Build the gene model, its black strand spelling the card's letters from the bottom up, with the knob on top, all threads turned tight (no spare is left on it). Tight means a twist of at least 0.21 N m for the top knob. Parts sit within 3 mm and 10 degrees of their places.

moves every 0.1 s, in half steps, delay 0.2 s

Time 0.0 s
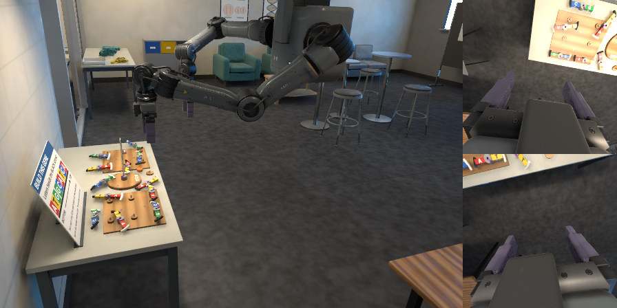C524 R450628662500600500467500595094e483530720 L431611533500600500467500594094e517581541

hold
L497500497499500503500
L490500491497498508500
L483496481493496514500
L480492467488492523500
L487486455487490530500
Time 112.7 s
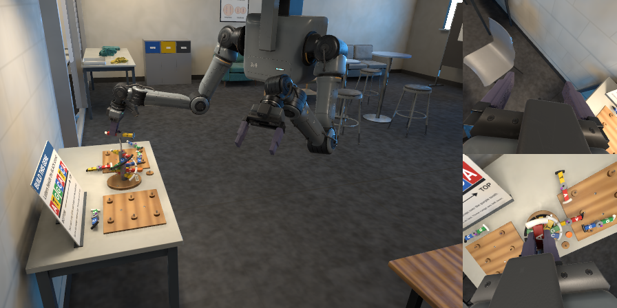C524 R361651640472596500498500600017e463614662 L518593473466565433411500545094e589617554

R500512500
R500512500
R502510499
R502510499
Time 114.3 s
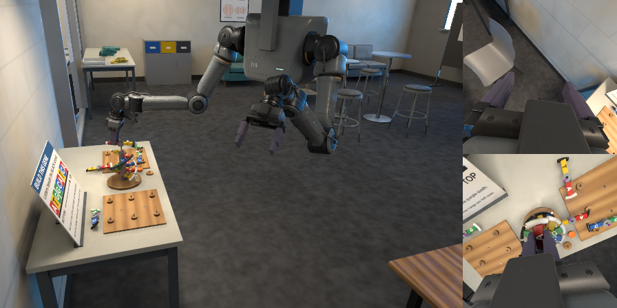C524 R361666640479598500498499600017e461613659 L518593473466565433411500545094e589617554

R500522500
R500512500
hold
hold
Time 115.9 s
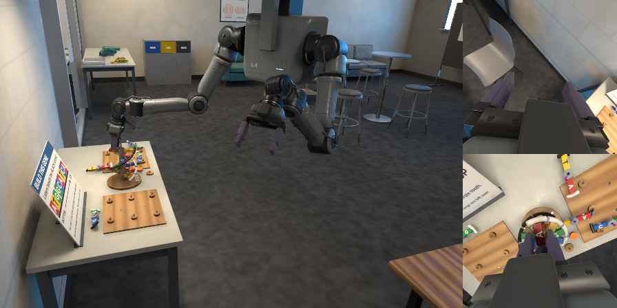C524 R362668640479598500500500600027e461613659 L518593472466565433411500545094e589617554

R475540615495562509500
R493556621494566511500
R507556619495566513500
R528558616495564513500
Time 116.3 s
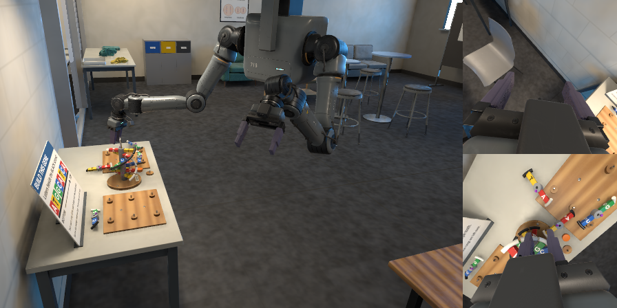C524 R356669660476597506539504592032e459612663 L518593473466565433411500546094e589617554

R544556614493562514500
R562556609493560514500
R568556604494556516500
R564560590496550515500
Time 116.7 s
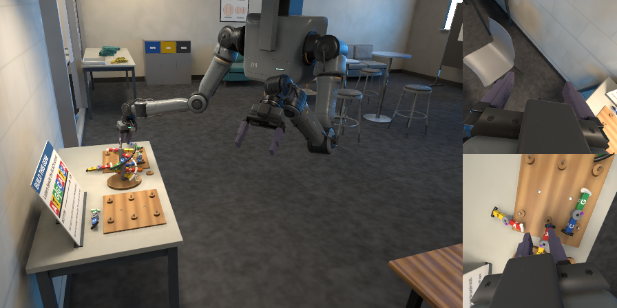C524 R361682686472595514577514562032e463614665 L518593473466565433411500546094e589617554

R554562570497542512500
R529552542497526508500
R505540517
R496520506500502500500
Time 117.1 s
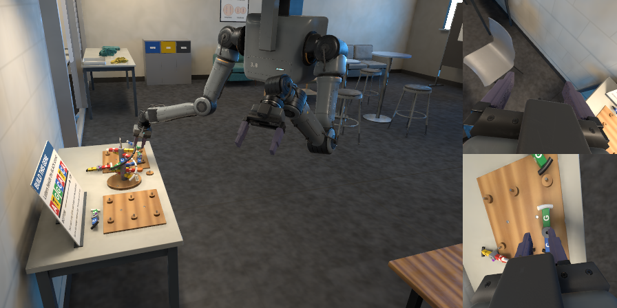C524 R375696707468592521593526526032e471618663 L518593473466565433411500545094e589617554

hold
R500500500
hold
R498502501
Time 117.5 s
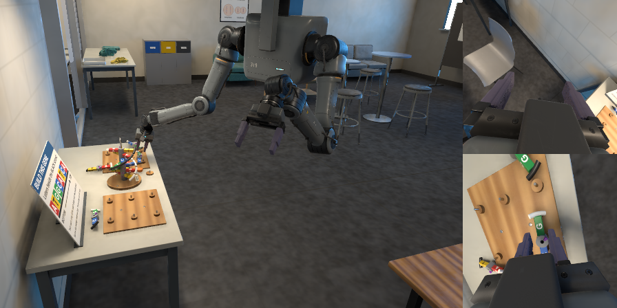C524 R375700708468592521593526524032e469617664 L518593473466565433411500545094e589617554

R493518505
R486534508501500497500
R484538509
R486534508499500498500
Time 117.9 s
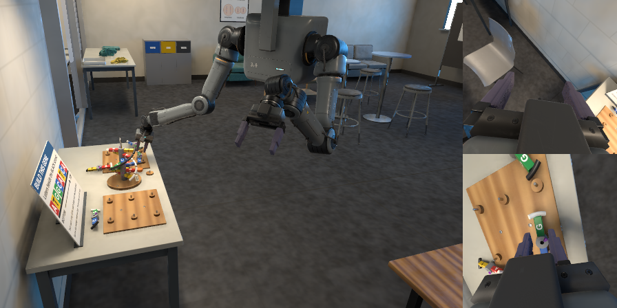C524 R374702709468592522593526524032e468616665 L518593472466565433411500545094e589617554

R493528505
R495518504
R496510502
R498504501
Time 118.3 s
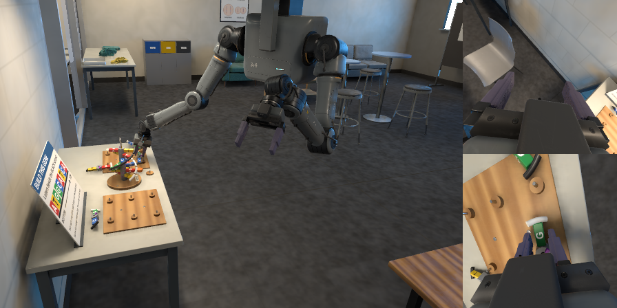C524 R371709711470593522594525524032e459612670 L518593473466565433411500545094e589617554

hold
hold
R500500500500500500468
R500500500
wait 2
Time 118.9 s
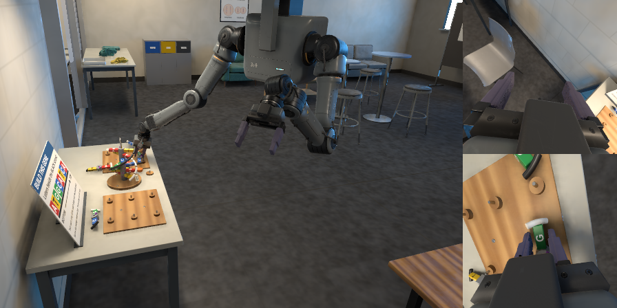C524 R371711711470593522594525524032e458611671 L518593473466565433411500545094e589617554

hold
hold
hold
hold
